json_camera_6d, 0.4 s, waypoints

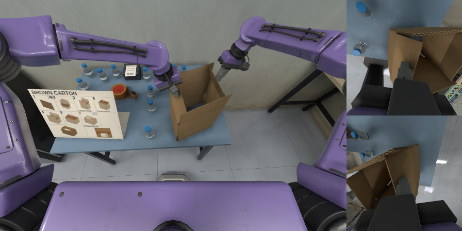R 216 -181 628, -30 53 79, 93 -2 37, 0. L 9 -97 577, 31 42 86, 93 -33 -17, 0. Base. Head 0 60. Camera 757, 0 -50 -87
{"right": {"position": [0.216, -0.181, 0.628], "rotation": [-0.216, -0.847, 0.487, 0.929, -0.024, 0.370], "gripper": 0.000}, "left": {"position": [0.009, -0.097, 0.577], "rotation": [-0.212, -0.847, 0.487, 0.927, -0.332, -0.173], "gripper": 0.000}, "base": [0.000, 0.000, 0.000], "head": [0.000, 1.050]}

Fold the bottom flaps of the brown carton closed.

{"right": {"position": [0.176, -0.141, 0.645], "rotation": [-0.340, -0.813, 0.472, 0.906, -0.148, 0.397], "gripper": 0.000}, "left": {"position": [0.043, -0.101, 0.620], "rotation": [-0.337, -0.820, 0.462, 0.906, -0.416, -0.079], "gripper": 0.000}, "base": [0.000, 0.000, 0.000], "head": [0.000, 1.050]}
